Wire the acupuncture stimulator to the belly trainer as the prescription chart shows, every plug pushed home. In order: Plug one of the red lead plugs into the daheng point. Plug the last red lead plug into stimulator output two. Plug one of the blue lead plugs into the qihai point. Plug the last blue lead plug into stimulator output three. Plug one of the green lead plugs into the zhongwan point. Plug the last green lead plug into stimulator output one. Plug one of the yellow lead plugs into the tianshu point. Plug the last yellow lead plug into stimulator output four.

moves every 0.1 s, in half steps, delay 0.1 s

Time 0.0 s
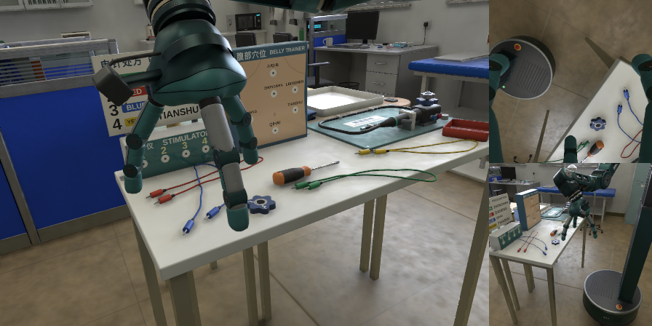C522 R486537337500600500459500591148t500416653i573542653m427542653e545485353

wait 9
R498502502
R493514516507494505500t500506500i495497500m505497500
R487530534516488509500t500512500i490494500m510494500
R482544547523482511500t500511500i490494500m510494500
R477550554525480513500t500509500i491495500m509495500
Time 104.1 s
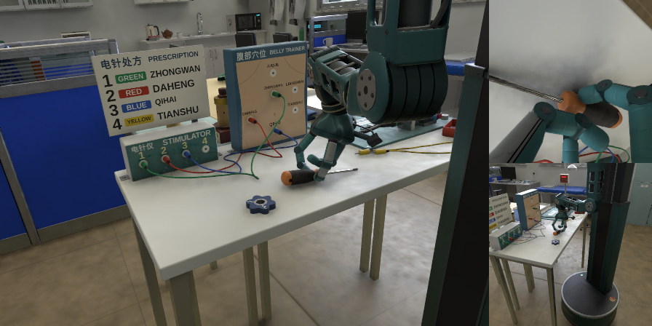C522 R534583426466592482418461459029t500530605i517510640m482510641e548521364

R497502497500490500500
hold
hold
R493498506500496500500
R487494513500494500500
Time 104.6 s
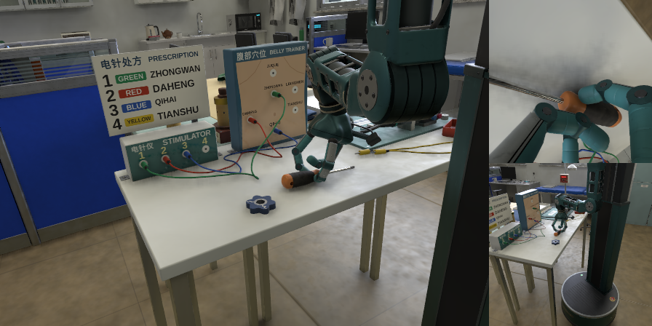C522 R534583426466592480420461455029t500530604i517510640m482510641e548521364

R486498519500492500500
R489504517500494500500
R494504510
hold
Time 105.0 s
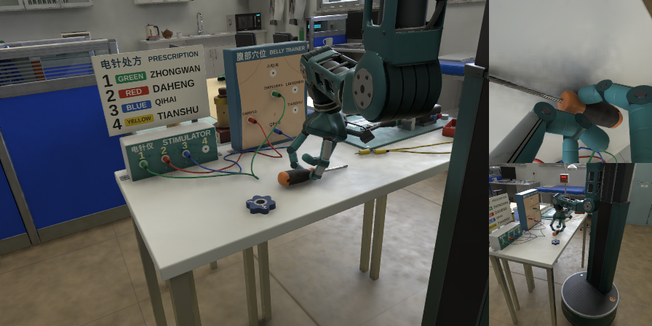C522 R531583429468592478422461451029t500530604i517510640m483510641e547521367

hold
hold
Ri495497497m506497497
Ri499500500m501500500
Rt500499501i501500500m499500500
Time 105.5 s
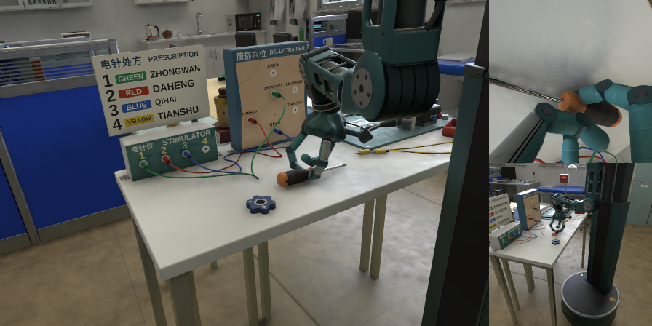C522 R531583429467592479422461451030t500530604i517510640m482510641e547521367

Rt500498501i501501500m498501500
Rt500497501i502501499m498501499
Rt500495503i502501499m498501499
Rt500474520i505503497m495503497
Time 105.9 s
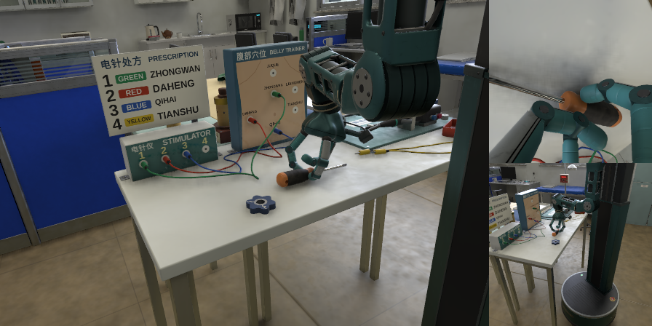C522 R531583429467592479422461451031t500527605i519511640m481511641e547521367

Rt500464526i508505498m493504497
Rt500460523i511507502m490506501
Rt500463517i507504501m493504500
Rt500460515i503501498m498501498
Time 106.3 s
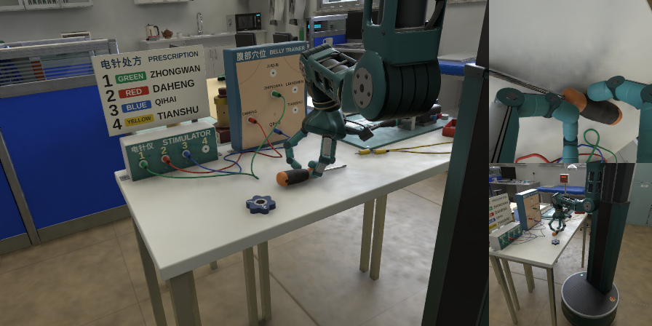C522 R531581429467592480422462451033t500492625i529517640m472516640e547521368

R497512497498498500500t500462513i498499497m502499497
Rt500479507i497498498m503498498
Ri496498499m503498499
hold
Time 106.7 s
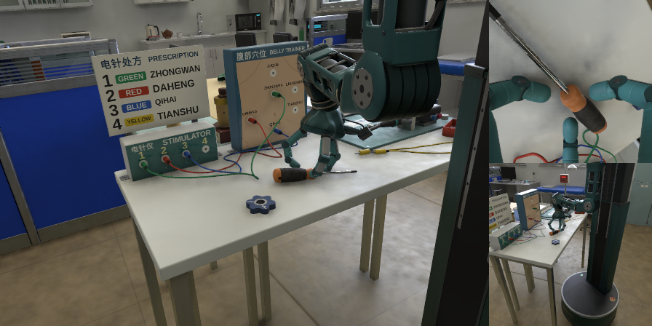C522 R530581429469593481422463449046t500467635i526515637m474515637e547521367

Rt500491505
Rt500492505
Rt500492505
Rt500492505
Rt500493504
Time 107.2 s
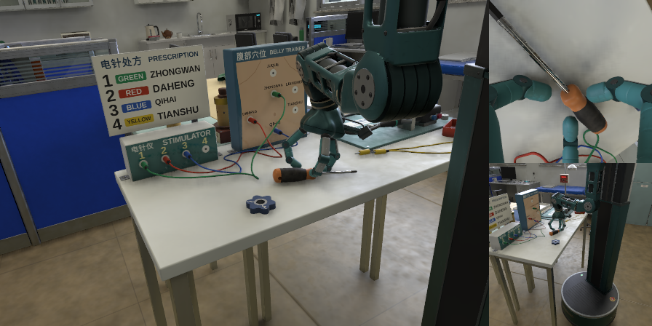C522 R531581429470593481422464449042t500469637i525514636m475514636e548521367

hold
Rt500494504
hold
Rt500494503
Rt500494503
Rt500495503
hold
Rt500495502
Rt500495502
Rt500495502
R497508495493500508500t500496502
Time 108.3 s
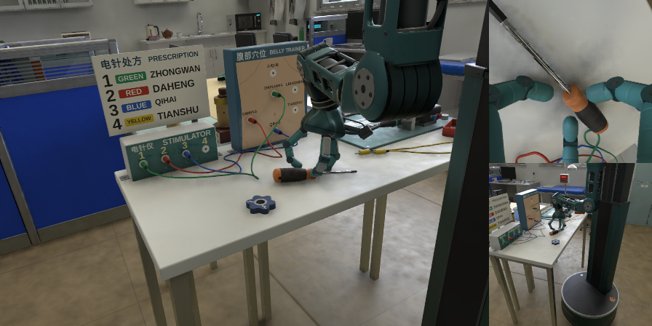C522 R531581430470593481422464449041t500470637i525514636m475514636e548521367

R499494496492500510500
R504472499488500513500
R512444508487500517500t500499501
R521432514488500519500t500503498
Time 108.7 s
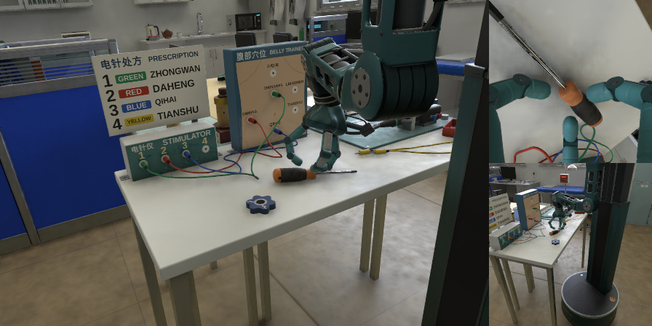C522 R532575430463590476424456452044t500467639i524514636m475514636e547522370

R526442517489500517500t500505497
R521462514492500512500t500504498
R512482508
hold
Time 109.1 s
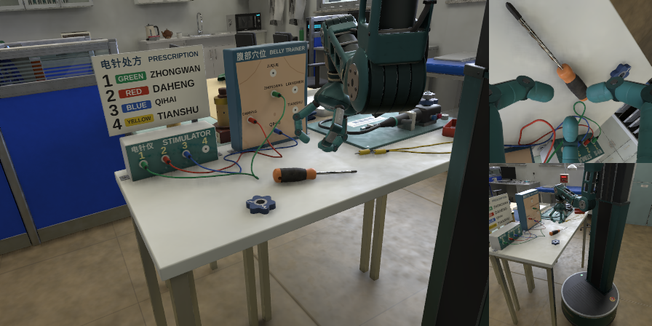C522 R536566432456585471429447454041t500471637i524514636m475514636e547521376

hold
hold
hold
Rt500503500i498499500m502499500
Rt500505500i496498500m504498500
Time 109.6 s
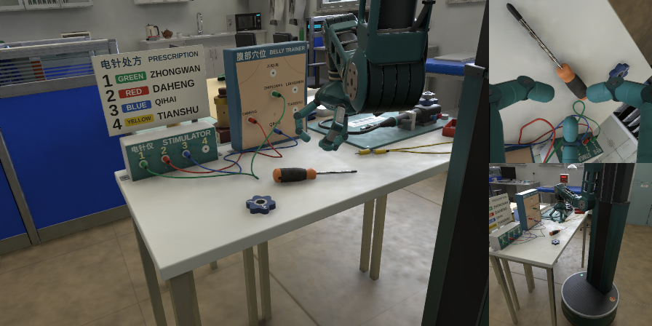C522 R536566432456585471429447454040t500471637i524514636m475514636e547521376

Ri496498500m504498500
Rt500504500i496498500m504498500
Rt500500499i498499499m502499499
Rt500505496i492495495m508495495
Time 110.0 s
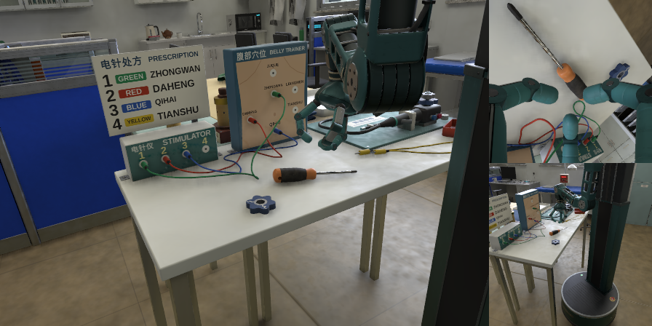C522 R536566432456585471429447454030t500477637i520512636m479512636e547521376

Rt500499500i499500500m501500500
Rt500503499i495497498m505497498
R502500502t500499502i503502503m498501503
R519502512500504500500t500502500i498499500m502499500
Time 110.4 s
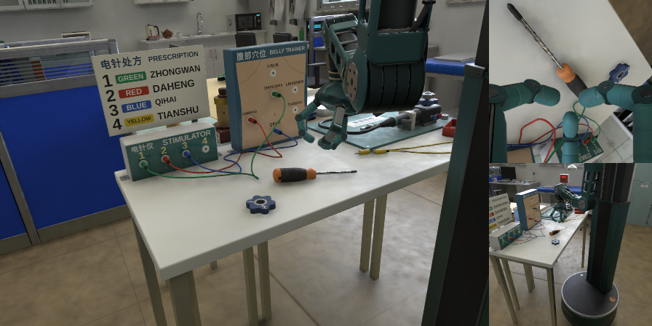C522 R536566432456585471429447454023t500479635i516509634m483510634e547521376

R543504527500506500500t500499501i503502502m497501502
R564506541498508500500
R578508548498510500500
R583510551500512500500
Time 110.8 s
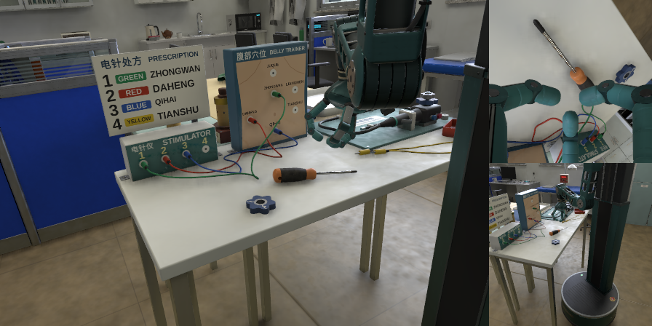C522 R545567438454584473427446458026t500478636i518511636m482511636e550520384

R585508551500512500500
R585508553500510500500
R583508553500510500500
R581508552502510500500
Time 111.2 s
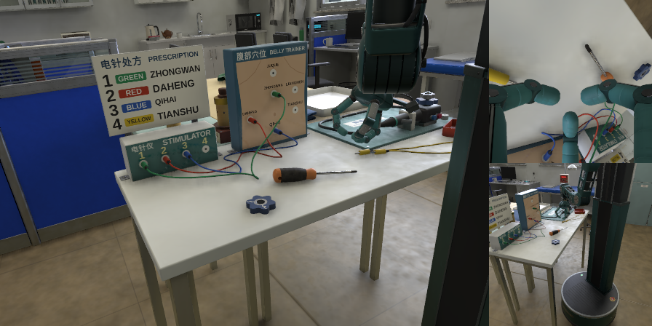C522 R563569449451584476424445464027t500478636i519511636m481511636e558516396

R578506548502510498500
R566506541500510498500
R550504530500508498500
R528502516
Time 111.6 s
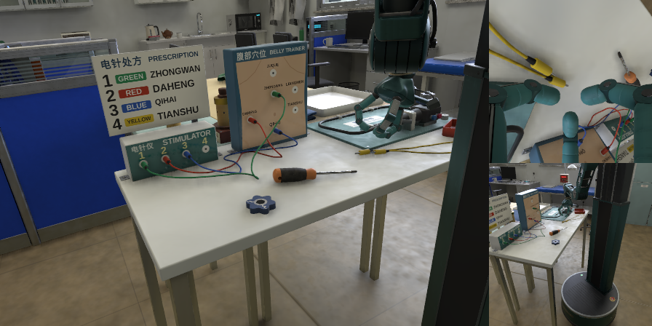C522 R577570458449584479422445469027t500478636i519511636m481511636e564511405

hold
R500500500502500500500
hold
hold
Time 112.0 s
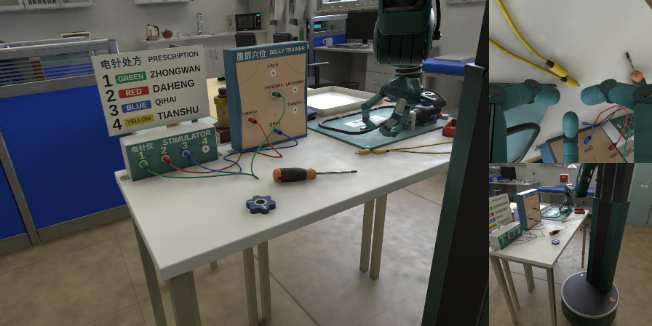C522 R580571460449584480422445470027t500478636i519511636m481511636e567510407

Rt500503506
Rt500508508
Rt500512503
Rt500521490
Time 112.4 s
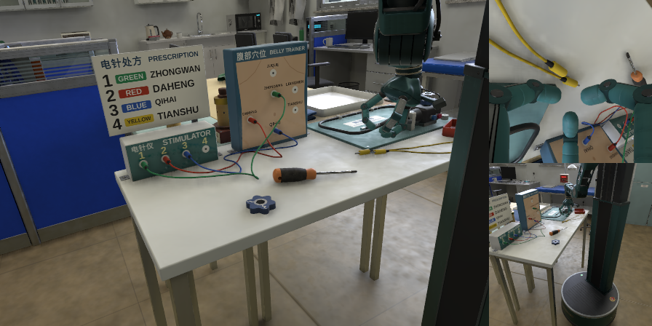C522 R580571460449584480422446470024t500483643i519511636m481511636e566510407

Rt500522487
Rt500521486
Rt500518484
Rt500517483
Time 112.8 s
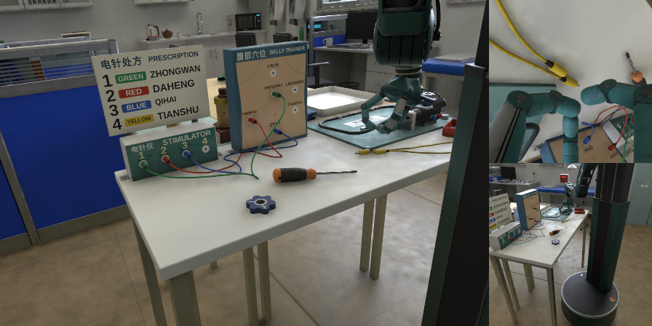C522 R580571460449584480422446470018t500509628i519511636m481511636e566510407

Rt500515484
Rt500513486
hold
Rt500504496
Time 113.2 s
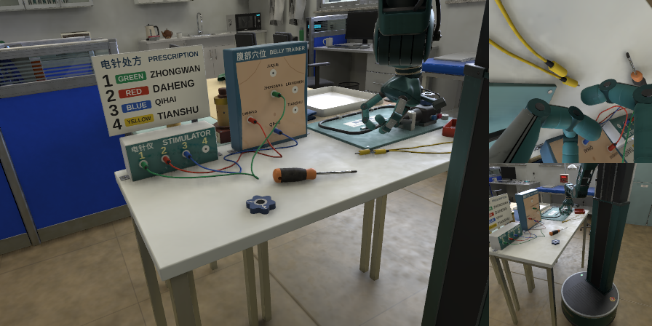C522 R580571460449584480422446470029t500526611i519511636m481511636e566510407

R498502500
R481512498500496500500
R464522494500492500500
R457534489500490498500
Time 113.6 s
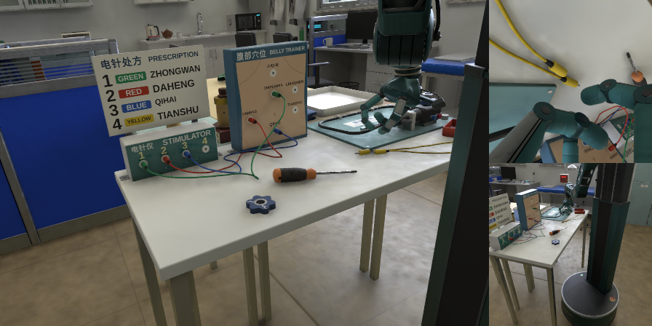C522 R578572460450584479422446469032t500530606i519511636m481511636e565511406

R461542490502492498500
R470544492502494500500t500500499
R483540496500496500500t500499498
R491532498
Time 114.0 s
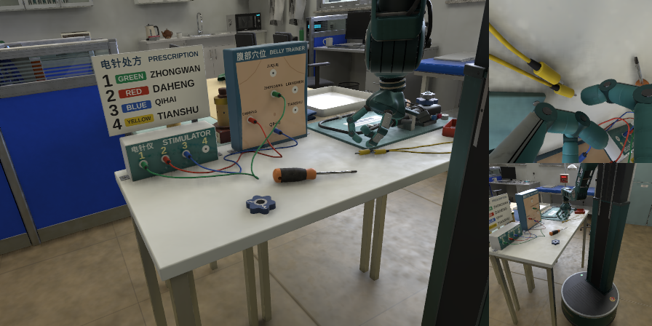C522 R571581458451584477424446464032t500530606i519511636m481511636e561512404

R498522500
R498512500t500500501
hold
Rt500501502
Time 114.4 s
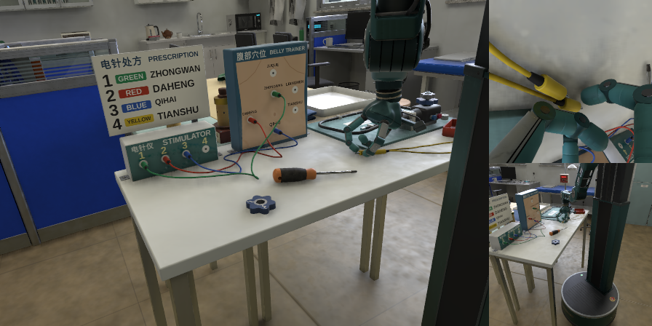C522 R570585458452584477424446464032t500529605i519511636m481511636e561512405

hold
Ri493496502m507496502
Rt500500498
Ri491495499m509495499
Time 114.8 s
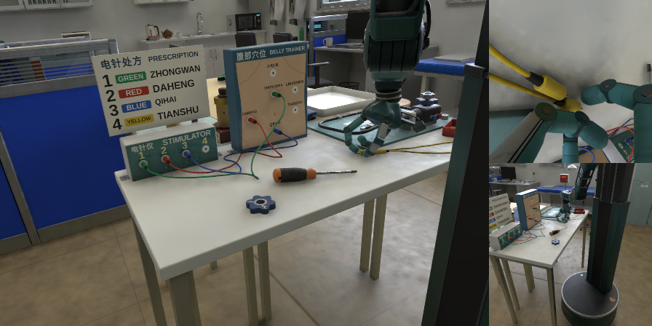C522 R570585458452584477424446464029t500530607i517510638m483510638e561512405

Ri490494496m510494496
Ri489494495m511494495
Rt500500501i489494494m511494494
Ri488493492
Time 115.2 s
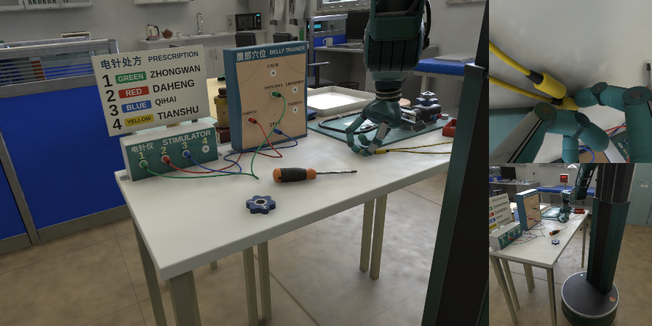C522 R570584458452584477424447464021t500530605i512507638m488507638e561512405

Rt500500502
hold
hold
R491498496500504500500t500499498
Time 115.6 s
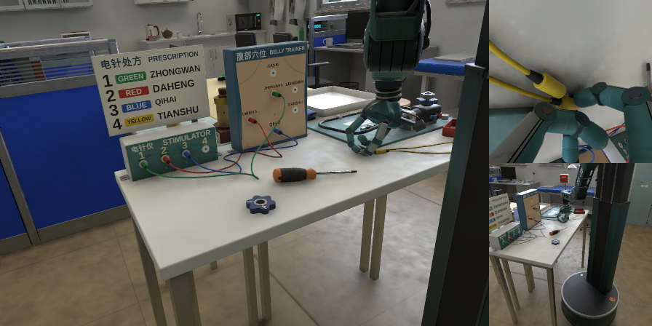C522 R570584458452585477424447464021t500530607i511507638m488507638e561512405

R478494495500508500500
R471492496500516500500
R471494498500522500500
R471498498500526500500
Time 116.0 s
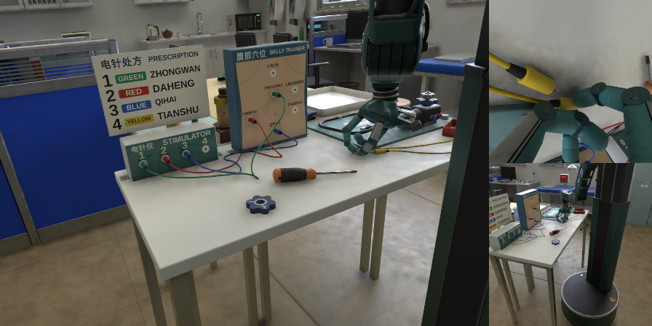C522 R566583457450585481421447470020t500529605i511506638m488507638e559514401

R473500498500528500500
R473502498500524502500
R475504499500520502500
R475506499498514500500
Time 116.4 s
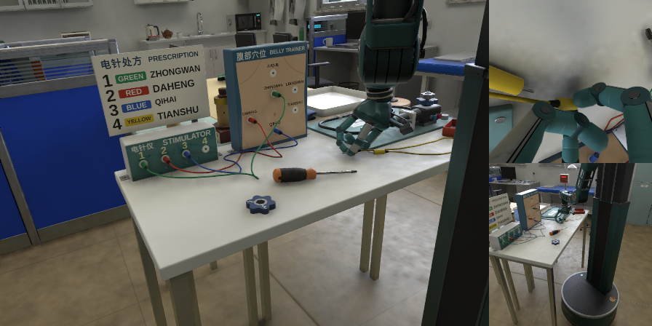C522 R561583457448585490417447484020t500529605i511506638m488507638e557515398

R479508498498508500500
R485506499
hold
R498504498500500500500
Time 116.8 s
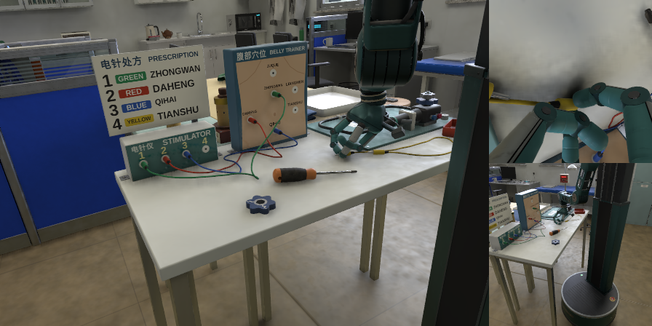C522 R556584457447584493416446490020t500529605i511506637m488507638e555516397

hold
Ri492495494m508495495
Ri497498498m503498499
R500500498i501500500m499500500
R500490498t500498501
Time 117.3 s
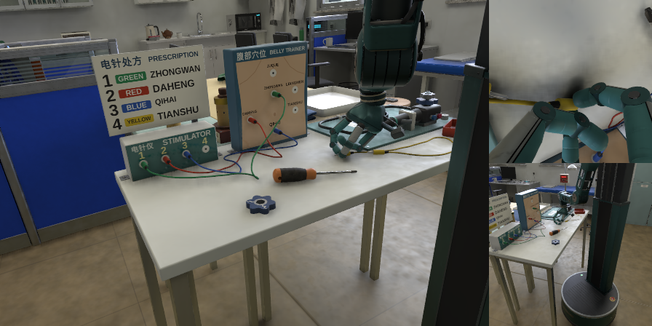C522 R556584457447584493416446490020t500529605i511506638m488507638e555516396

R502476500i501501500m499501499
R513456503t500497501i502501499m499501499
R525444503t500485513i504503499m496502499
R534446505t500471522i509505498m492505498
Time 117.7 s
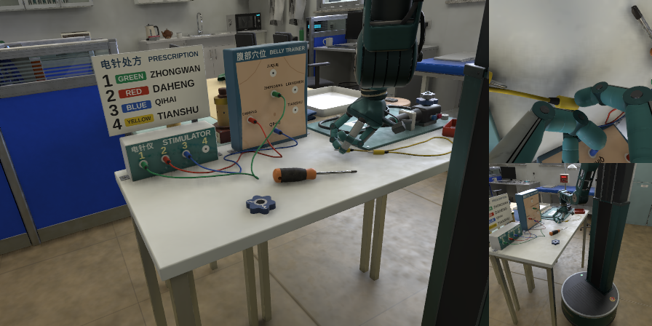C522 R557579457447584493416446490022t500527605i513507638m486508638e555516396

R534460505500500502500t500463524i510506499m491505498
R521478504t500473516i506503500m495503499
R508492500t500480509i501501500m499500500
Rt500488505i497498500m502499500
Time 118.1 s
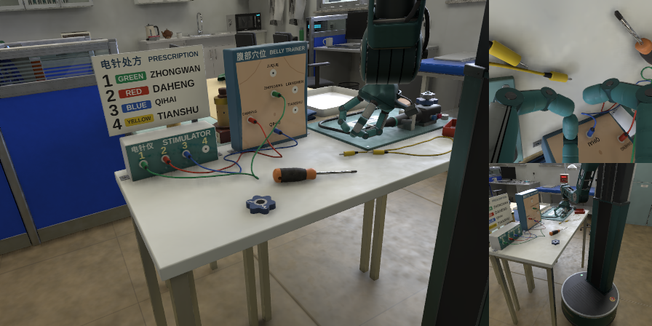C522 R563571458446584493417446490025t500489632i522513636m478513636e558515398

Rt500492503m503498500
Ri498499500
hold
hold
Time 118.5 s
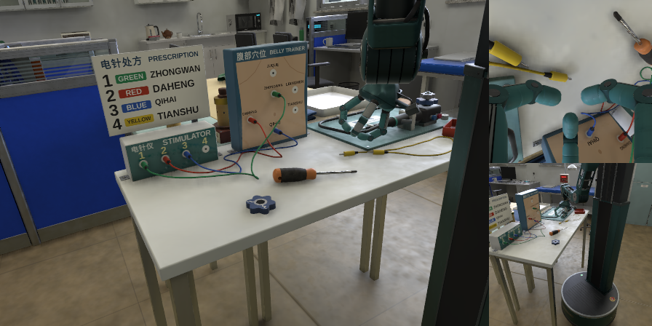C522 R564571458446584493417446490027t500479636i519511636m481511636e558515398

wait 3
Rt500508508
Rt500509506
Rt500517497
Rt500522487
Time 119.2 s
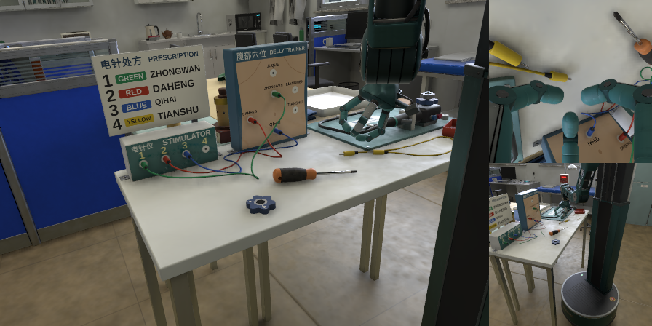C522 R563571458446584493417446490023t500484642i519511636m481511636e558515398

Rt500521486
Rt500519484
Rt500517484
Rt500515484
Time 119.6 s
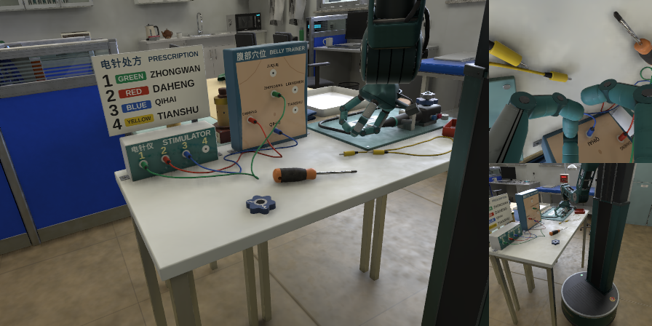C522 R563571458446584493417446490021t500512624i519511636m481511636e558515398

Rt500514485
Rt500510490
hold
hold
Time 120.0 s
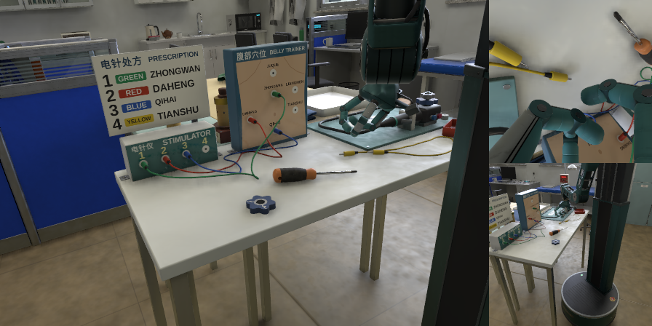C522 R563571458446584493417446490032t500528607i519511636m481511636e558515398

R504510501500510500500
R509520502500520500500
R512530499500526498500
R515534501500526498500
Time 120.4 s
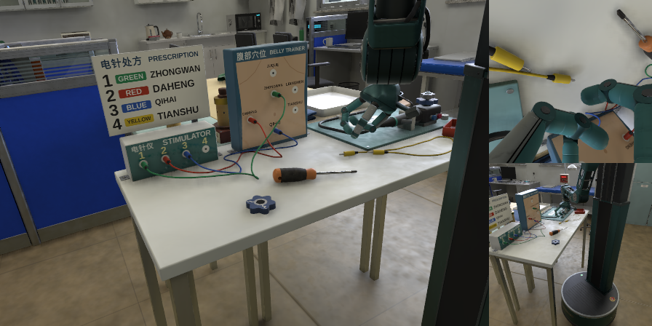C522 R564573458446584497416446495032t500530606i519511636m481511636e558516397

R512540499500524498500t500500499
R510542500500520500500
R506538501500512500500
R502528502
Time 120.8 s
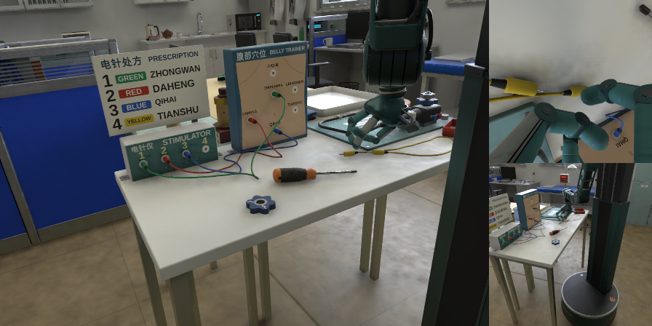C522 R567582458446584506416446511032t500530605i519511636m481511636e559516396

R500514500502502498500t500500501
R500506498
Rt500497501
Rt500495500
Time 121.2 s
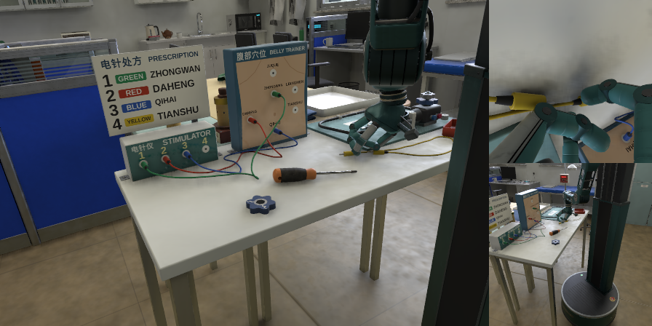C522 R568584459448585508416447512033t500531605i519511636m481511636e558516396

R498504498t500493504i496498502m504497502
R498504498498500502500t500491505i493496502m507496502
R499506496t500491505i491495499m509495499
Rt500493503i490494497m510494497
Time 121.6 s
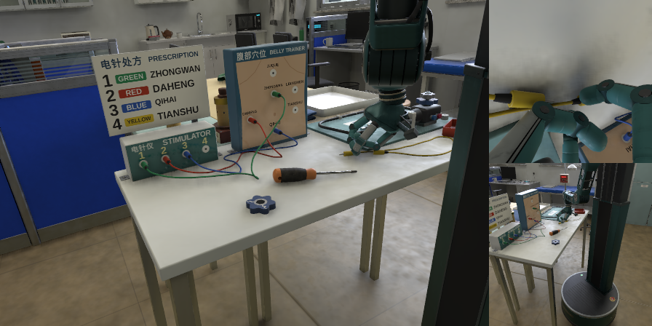C522 R567584459448585508416448512026t500526605i516509638m484509638e558516396

Rt500498497i489494495m511494495
Rt500502493i490494495m510494495
Rt500507490i490494494m510494494
Rt500510492i490494494m510494494
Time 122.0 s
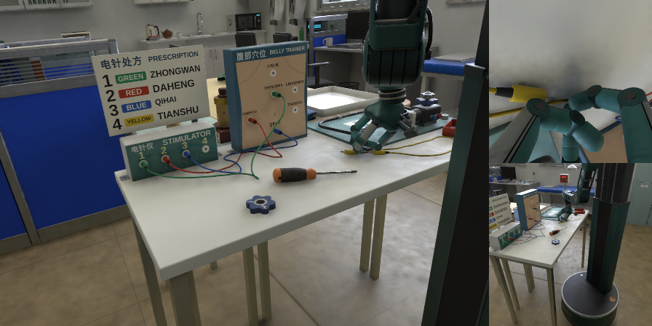C522 R568583460449586508415448512009t500524599i506503635m493504635e559516396

Rt500511496m511494493
Rt500505505i489494493
Rt500498508
Rt500495508
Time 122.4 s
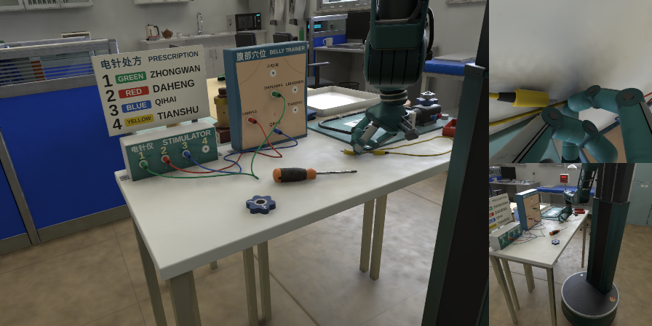C522 R568584459447585508416447512015t500535597i505503636m494504636e559516396

Rt500495505
hold
Rt500478525i502501501m499501501
Rt500451535i507504501m493504501
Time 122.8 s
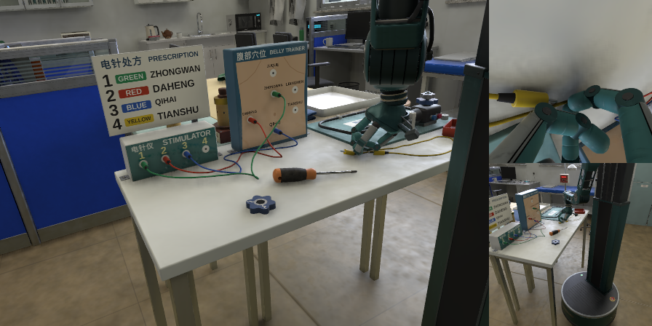C522 R568584459447585508416447512012t500529603i505503636m494504636e559516396

R497502497t500441532i512507501m488507501
R497494495t500451516i512507500m489506499
R501480496t500466512m493504499
R501470494t500471509i504502500
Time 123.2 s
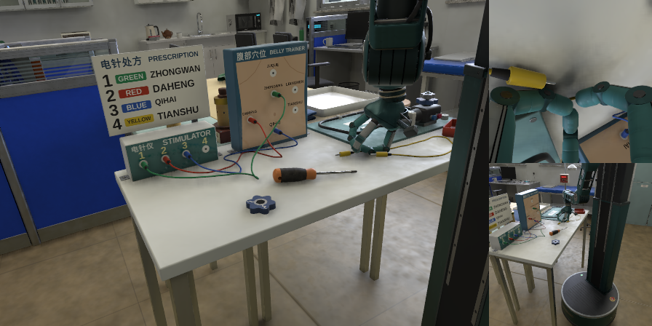C522 R567581459448585508415448512021t500483633i517510637m483510636e558516396

R502458498497500507500t500481505
R500450502500500508500t500497501
R500458500t500513498
Rt500517497
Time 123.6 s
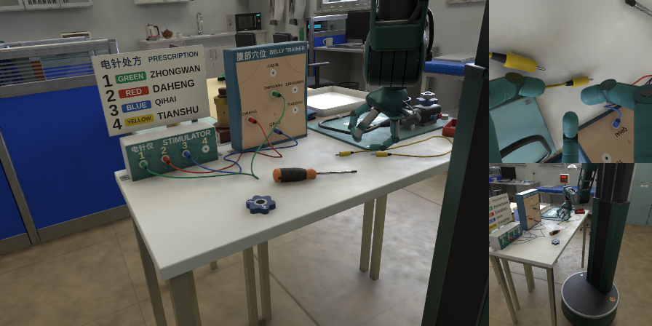C522 R567572459446584507417445513038t500462639i519511637m481511636e559516396

R500494498
Rt500506499
hold
Rt500501500
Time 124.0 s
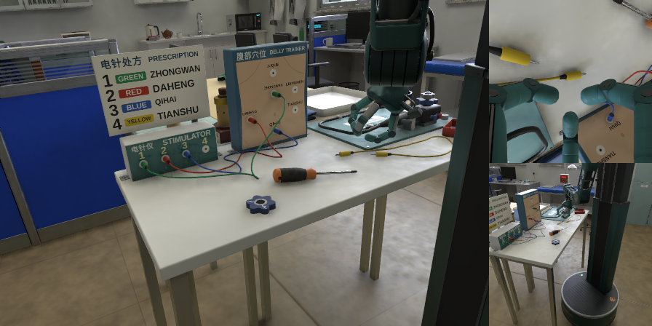C522 R567571459445583507417445512027t500477637i519511637m481511636e559516396

hold
hold
Rt500500503
Rt500508508
